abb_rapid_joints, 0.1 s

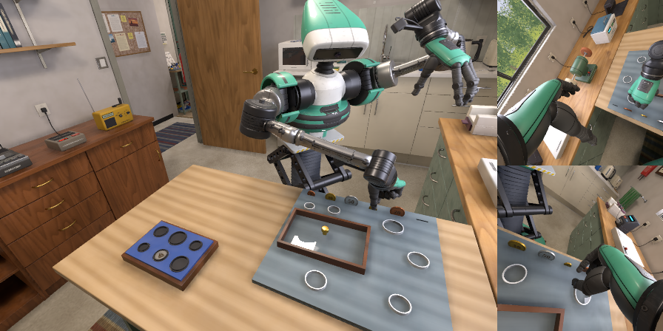R joints 110 43 -111 82 142 -72 -89, 503 -127 76, -4 7 -100, -41 91 8, 5, tips 15 32 125, 15 62 126, 6 43 74, -10 41 66, -21 39 59. L joints 124 27 -73 99 79 -102 68, 493 27 363, 0 0 -100, -100 0 0, 96, tips 15 12 123, 21 -106 124, 4 -106 125, -13 -107 122, -28 -104 102. Torso joints 197. Base. Camera 905 -671 564, -81 31 -49, 39 92 -8
T_ROB_R: MoveAbsJ [109.8,42.8,-110.7,82.0,142.0,-72.3,-89.5], vmax, fine, tool0;
T_ROB_R: g_MoveTo 5.5;
T_ROB_R: Set_thumb [14.9,32.1,124.8];
T_ROB_R: Set_index [15.3,61.7,125.6];
T_ROB_R: Set_middle [6.5,43.4,74.2];
T_ROB_R: Set_ring [-9.8,40.6,65.6];
T_ROB_R: Set_little [-21.5,38.9,59.4];
T_ROB_L: MoveAbsJ [123.9,27.4,-73.3,98.5,79.4,-101.9,68.3], vmax, fine, tool0;
T_ROB_L: g_MoveTo 96.0;
T_ROB_L: Set_thumb [15.1,12.0,123.1];
T_ROB_L: Set_index [21.1,-105.7,124.2];
T_ROB_L: Set_middle [4.0,-106.2,125.3];
T_ROB_L: Set_ring [-12.5,-106.9,121.6];
T_ROB_L: Set_little [-28.1,-104.4,102.2];
Set_torso [197.5];
Set_base [0.0,0.0,0.0];

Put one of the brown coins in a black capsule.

T_ROB_R: MoveAbsJ [107.6,32.2,-108.3,74.4,139.9,-76.0,-92.3], vmax, fine, tool0;
T_ROB_R: g_MoveTo 5.4;
T_ROB_R: Set_thumb [14.8,32.1,124.8];
T_ROB_R: Set_index [15.2,62.0,125.9];
T_ROB_R: Set_middle [6.4,43.4,74.3];
T_ROB_R: Set_ring [-9.8,40.6,65.7];
T_ROB_R: Set_little [-20.8,39.2,58.6];
Set_base [0.1,0.1,0.0];
